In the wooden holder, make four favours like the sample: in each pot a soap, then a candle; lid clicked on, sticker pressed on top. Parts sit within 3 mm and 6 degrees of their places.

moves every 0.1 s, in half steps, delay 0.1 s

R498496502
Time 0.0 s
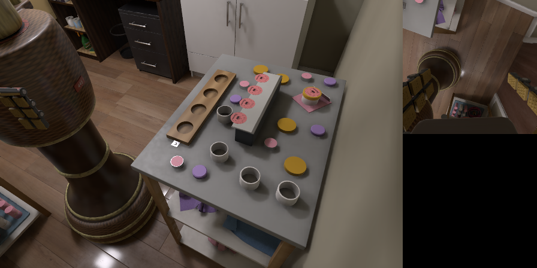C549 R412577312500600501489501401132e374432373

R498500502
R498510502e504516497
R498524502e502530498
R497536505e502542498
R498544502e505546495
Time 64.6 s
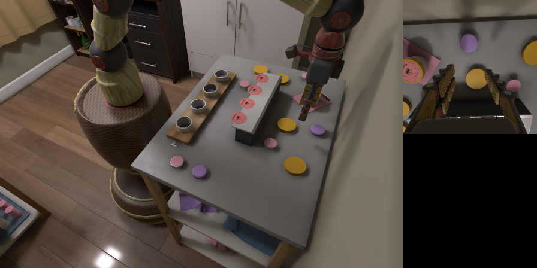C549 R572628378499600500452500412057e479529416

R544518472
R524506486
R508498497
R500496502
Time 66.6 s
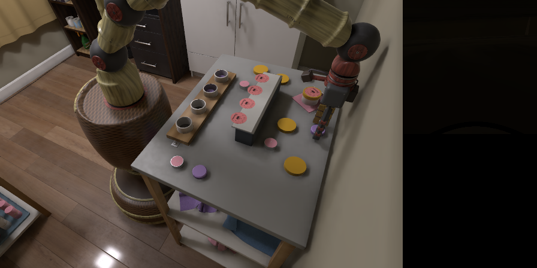C549 R580641374500600500452500412051e487539412

R498498502500500500489
R498498502
hold
hold
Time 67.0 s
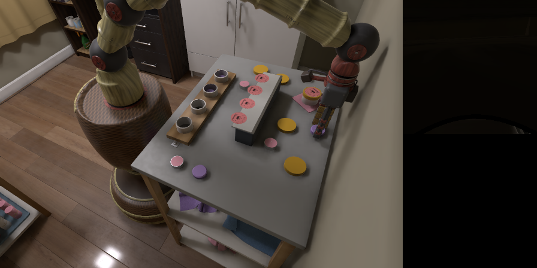C549 R580641374500600500452500412042e487539412

hold
R498496500500500498494
hold
hold
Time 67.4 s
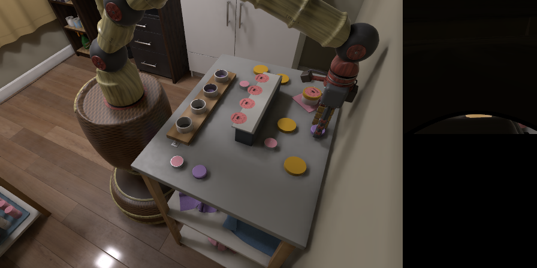C549 R580641374500600500452500412041e487539412

hold
R498474502
R492450503
R469430510
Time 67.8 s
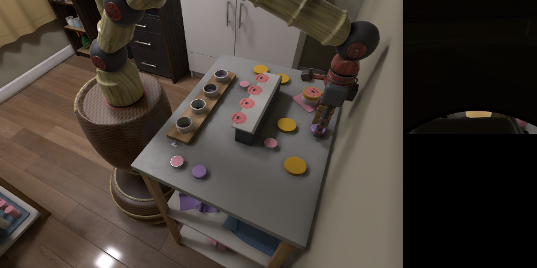C549 R580638374501600500452500412041e487538412

R440428519
R417434525
R406446529
R400458532
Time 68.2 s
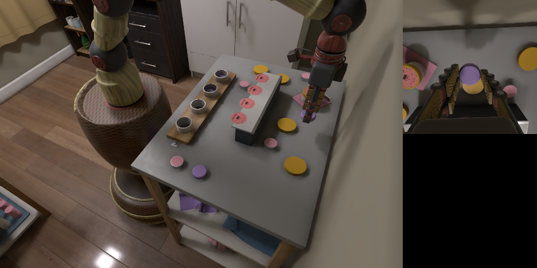C549 R564624379502600499452500412041e471522418

R398466533
R396478533
R394490531
R392498532
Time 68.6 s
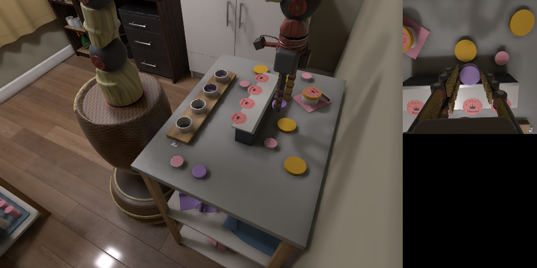C549 R543619385502600499452500412041e453511425

R390498532
R392496534
R392496534
R392498532
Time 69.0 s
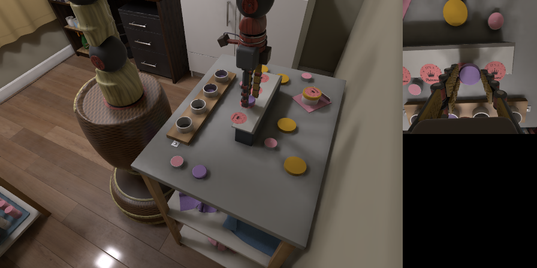C549 R520619392502600500452500412041e434504432

R394500531
R401510528
R415520525
R438524519
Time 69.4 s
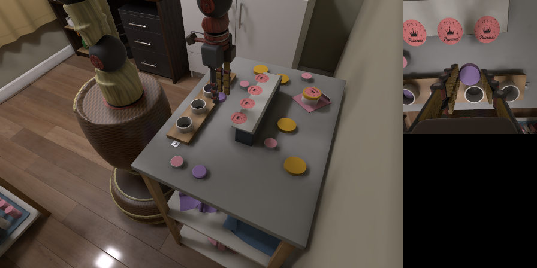C549 R500622398501600500452500412041e418502440

R461518511
R482508503
hold
hold
